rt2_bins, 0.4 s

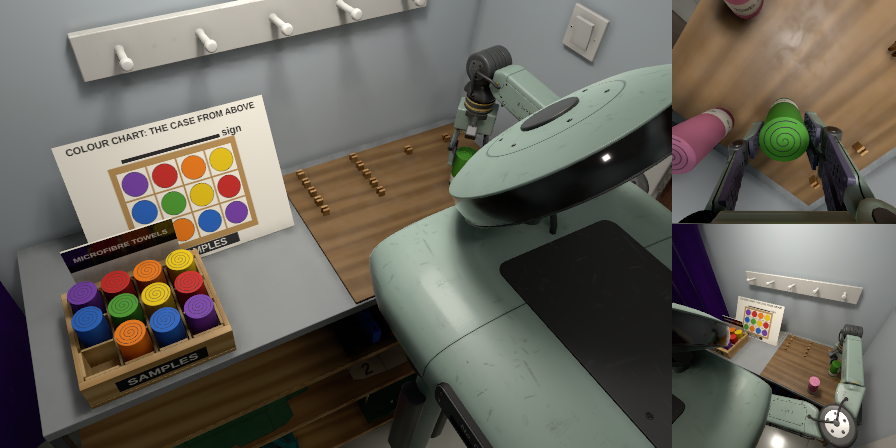R 615 -338 883, 0 0 -100, 73 69 0, 50. Base. Camera -128 406 1709, 60 -32 -73, -45 -89 2

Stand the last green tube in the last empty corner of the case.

0 128 128 151 128 128 128 167 128 128 128
